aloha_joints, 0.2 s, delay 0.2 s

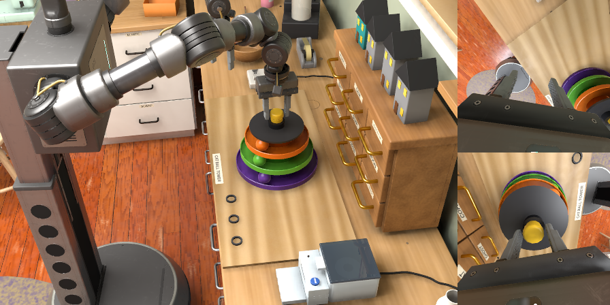R joints 114 -12 -128 61 -62 40 -115, 621 0 1058, 0 0 -100, -98 -18 0, 48. L joints 124 38 -120 124 -69 16 -138, 464 272 1071, 0 1 -100, 76 -64 0, 64. Torso joints 781. Base. Camera 529 -1305 2020, -3 76 -65, 100 -1 -5
[2.160, 0.668, -2.097, 2.162, -1.208, 0.282, -2.415, 0.58, 1.982, -0.201, -2.237, 1.069, -1.075, 0.693, -2.007, 0.44, 0.781, 0.000, 0.000, 0.000]

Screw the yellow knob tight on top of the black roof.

[2.162, 0.667, -2.096, 2.162, -1.209, 0.285, -2.415, 0.58, 2.042, -0.223, -2.375, 1.134, -0.875, 0.765, -2.756, 0.30, 0.780, 0.000, 0.000, 0.000]
